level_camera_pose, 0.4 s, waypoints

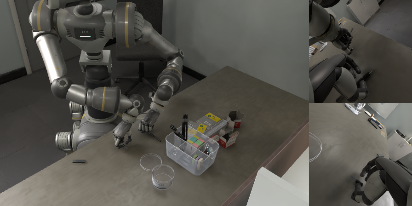R -112 940 965, 6 100 -6, -71 0 -70, 10, tips 15 23 90, 15 56 91, 5 36 62, -8 34 55, -18 32 50. L -14 940 1067, 0 100 -1, 71 0 70, 11, tips 14 -23 90, 15 -56 92, 5 -37 62, -8 -34 55, -18 -33 50. Camera 1696, 1 59 81, 100 -2 0
R472735491506600494429500430010t500500500i500500500m500500500r500500500l500500500 L496735517500600499571500570011t500500500i500500500m500500500r500500500l500500500

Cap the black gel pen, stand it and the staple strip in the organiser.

R472738491506600494429500430010 L496738517500600499571500570011r500501500
